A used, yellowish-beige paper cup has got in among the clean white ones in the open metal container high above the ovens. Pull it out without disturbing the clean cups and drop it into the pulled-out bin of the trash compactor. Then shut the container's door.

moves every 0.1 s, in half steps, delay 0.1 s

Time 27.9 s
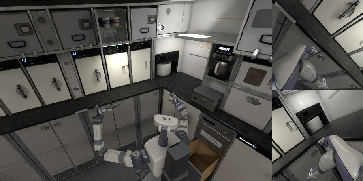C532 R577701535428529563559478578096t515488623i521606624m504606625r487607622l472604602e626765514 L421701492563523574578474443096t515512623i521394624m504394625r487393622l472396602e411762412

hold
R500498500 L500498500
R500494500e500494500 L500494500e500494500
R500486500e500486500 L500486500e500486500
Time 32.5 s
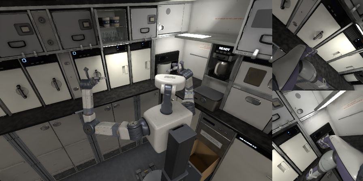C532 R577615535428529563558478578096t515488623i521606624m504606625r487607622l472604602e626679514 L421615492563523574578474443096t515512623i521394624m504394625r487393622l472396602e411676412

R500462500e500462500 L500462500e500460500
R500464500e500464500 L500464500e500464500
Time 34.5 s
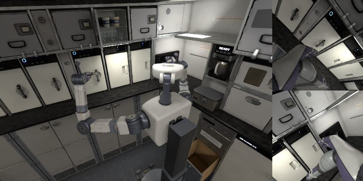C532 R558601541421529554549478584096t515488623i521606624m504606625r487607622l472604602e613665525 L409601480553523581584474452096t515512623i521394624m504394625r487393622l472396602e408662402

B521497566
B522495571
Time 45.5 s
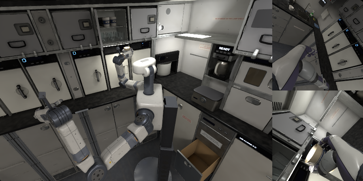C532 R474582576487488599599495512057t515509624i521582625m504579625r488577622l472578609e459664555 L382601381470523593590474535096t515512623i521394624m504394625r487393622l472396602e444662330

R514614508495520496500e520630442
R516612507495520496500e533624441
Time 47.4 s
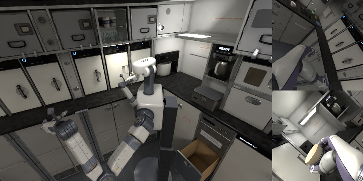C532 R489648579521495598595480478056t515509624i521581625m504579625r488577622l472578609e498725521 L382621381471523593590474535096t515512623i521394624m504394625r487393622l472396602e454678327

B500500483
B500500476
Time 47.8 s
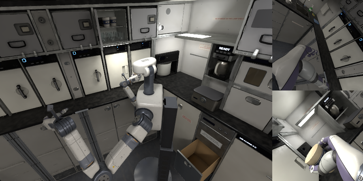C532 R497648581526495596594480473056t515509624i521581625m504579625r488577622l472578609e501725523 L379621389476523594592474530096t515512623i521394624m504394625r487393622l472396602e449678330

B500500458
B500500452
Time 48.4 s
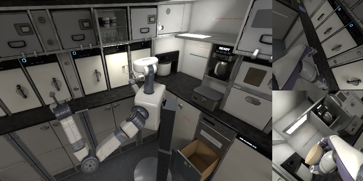C532 R528648585547495588586480453056t515509624i521581625m504579625r488577622l472578609e519725527 L371621423497523597596474510096t515512623i521394624m504394625r487393622l472396602e428678349

B500500427
B500500423
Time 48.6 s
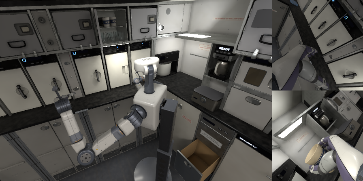C532 R543648585555495583581480445056t516509624i521582625m504579625r488577622l472578609e528725527 L371621440507523597596474500096t515512623i521394624m504394625r487393622l472396602e420678360

B500500420
B500500418
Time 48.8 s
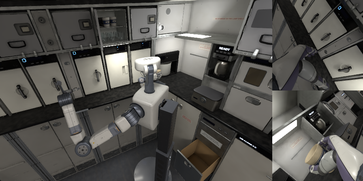C532 R560648582565495576574480436056t516509624i521582625m504579625r488577622l472578609e538725527 L372621458518523596596474488096t515512623i521394624m504394625r487393622l472396602e411678373

B500500416
B500500414
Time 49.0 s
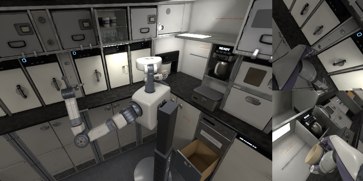C532 R577648578573495568566480427056t516509624i521582625m504579625r488577622l472578609e548725526 L375621477529523593594474477096t515512623i521394624m504394625r487393622l472396602e404678388

B500500413
B500500413
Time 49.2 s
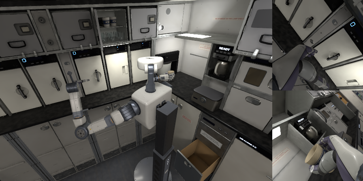C532 R594648570581495558556480420056t516509624i521582625m504579625r488577622l472578609e559725523 L381621497541523588590474465096t515512623i521394624m504394625r487393622l472396602e399678404

B500500412
B500500413
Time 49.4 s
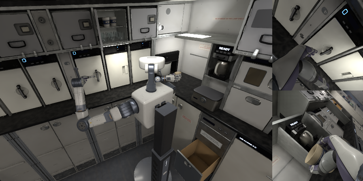C532 R611648561588495547545480413056t516509624i521582625m504579625r488577622l472578609e569725518 L390621515552523582585474454096t515512623i521394624m504394625r487393622l472396602e395678421

B500500415
B500500416
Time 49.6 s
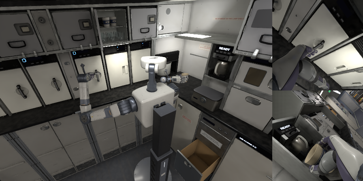C532 R625648550593495535534480408056t516509624i521582625m504579625r488577622l472578609e579725513 L400621533562523575578474443096t515512623i521394624m504394625r487393622l472396602e394678439

B500500418
B500500421
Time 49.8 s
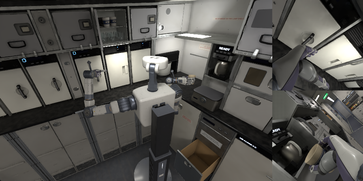C532 R638648537597495523522480405056t516509624i521582625m504579625r488577622l472578609e588725506 L413621548571523567571474434096t515512623i521394624m504394625r487393622l472396602e395678456

B500500425
B500500428
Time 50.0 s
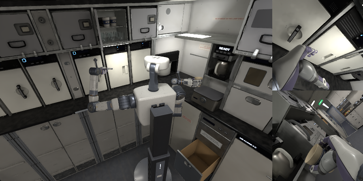C532 R649648524599495512511480403056t516510624i521582625m504579625r488577622l472578609e595725499 L426621561578523558563474427096t515512623i521394624m504394625r487393622l472396602e398678472

B500500432
B500500437
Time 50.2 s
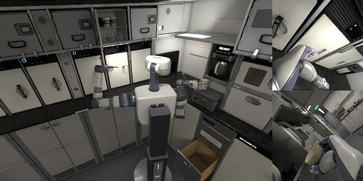C532 R657648511600495502501480402056t516510624i521582625m504579625r488577622l472578609e601725492 L440621571584523550554474420096t515512623i521394624m504394625r487393622l472396602e402678486

B500500441
B500500447
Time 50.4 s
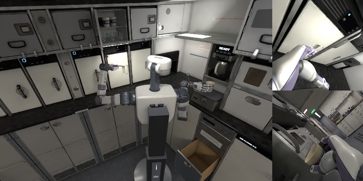C532 R663648500600495493492480402056t516510624i521582625m504579625r488577622l472578609e606725485 L452621579588523542547474416096t515512623i521394624m504394625r487393622l472396602e407678498

B500500452
B500500458
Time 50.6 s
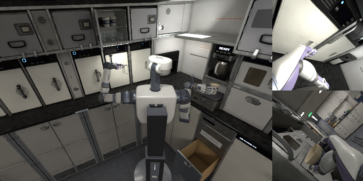C532 R667648489599495485484480403056t516510624i521582625m504579625r488577622l472578609e609725478 L463621584591523535540474412096t515512623i521394624m504394625r487393622l472396602e412678507

B500500465
B500500471
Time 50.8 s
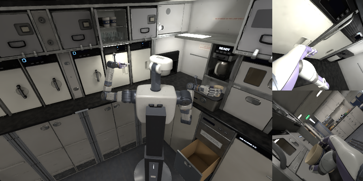C532 R670648483598495480480480404056t516510624i521582625m504579625r488577622l472578609e612725473 L470621587592523531536474411096t515512623i521394624m504394625r487393622l472396602e417678515

B500500478
Rt499504500 B500500485
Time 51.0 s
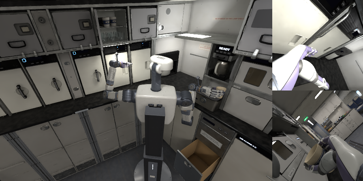C532 R672648475597495475475480405056t516510624i521582625m504579625r488577622l472578609e613725470 L478621590594523526531474409096t515512623i521394624m504394625r487393622l472396602e420678520

B500500492
hold
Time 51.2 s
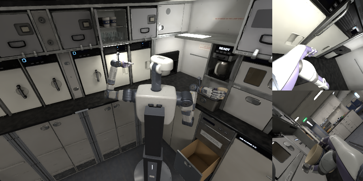C532 R672648473596495473473480406056t515509624i521582625m504579625r488577622l472578609e614725468 L481621591594523524530474408096t515512623i521394624m504394625r487393622l472396602e422678523

hold
hold
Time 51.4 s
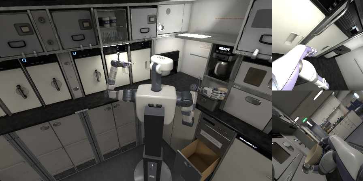C532 R672648472596495473473480406056t515509624i521582625m504579625r488577622l472578609e614725467 L481621591594523524530474408096t515512623i521394624m504394625r487393622l472396602e423678523

hold
hold
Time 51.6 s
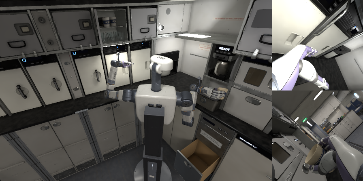C532 R672648472596495473473480406056t515509624i521582625m504579625r488577622l472578609e614725467 L480621591594523524530474408096t515512623i521394624m504394625r487393622l472396602e423678523

R501522490497500502500
R501546481495502503500
R502570471491502505500
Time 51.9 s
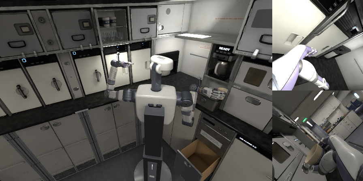C532 R672650472596495473473479406056t515509624i521582625m504579625r488577622l472578609e613726466 L481621592594523524530474408096t515512623i521394624m504394625r487393622l472396602e423678523

R500584465491500508500
R497596460488498512500
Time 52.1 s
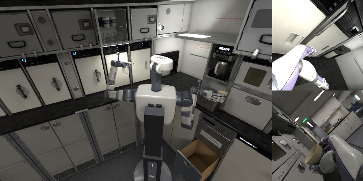C532 R672656469596496472472476407056t515509624i521582625m504579625r488577622l472578609e609728459 L481621592594523524530474408096t515512623i521394624m504394625r487393622l472396602e423678523

R493602456488498512500
R489604453489496513500e431500390
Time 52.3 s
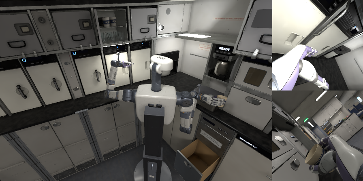C532 R672666465596498473474471408056t515509624i521582625m504579625r488577622l472578609e603731448 L481621591594523524530474408096t515512623i521394624m504394625r487393622l472396602e423678523

R484604449490494515500e430490388
R481598444491492517500e430478388
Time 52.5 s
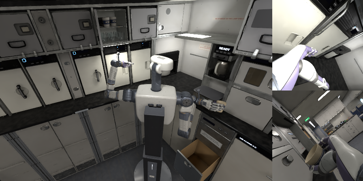C532 R671677461597501474476466409056t515509624i521582625m504579625r488577622l472578609e595731437 L481621591594523524530474408096t515512623i521394624m504394625r487393622l472396602e423678523

R478596443491490517500e450464379
R478598443491488521500t501504500e463454380
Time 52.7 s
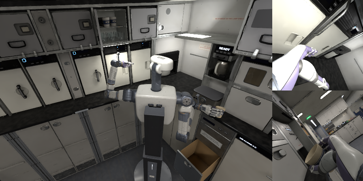C532 R670687455597505477481462409056t515509624i521581625m504579625r488577622l472578609e588729425 L481621591594523524530474408096t515512623i521394624m504394625r487393622l472396602e423678523

R481600448494488525500e466452395
R488604456497488527500e475454417
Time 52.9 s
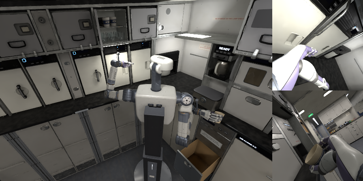C532 R667697450598511481487458410056t515509624i521581625m504579625r488577622l472578609e584724413 L480621591594523524530474408096t515512623i521394624m504394625r487393622l472396602e423678523

R493606467497490527500e483462438
R499608478500492528500e495474459
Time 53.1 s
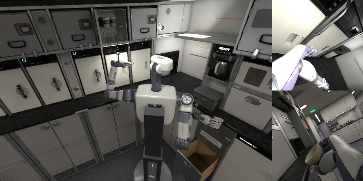C532 R666708445597519485495456410056t515509624i521582625m504579625r488577622l472578609e581719404 L481621591594523524530474408096t515512623i521394624m504394625r487393622l472396602e423678523

R502610487503492529500e499484478
R506612494503494529500e504494491
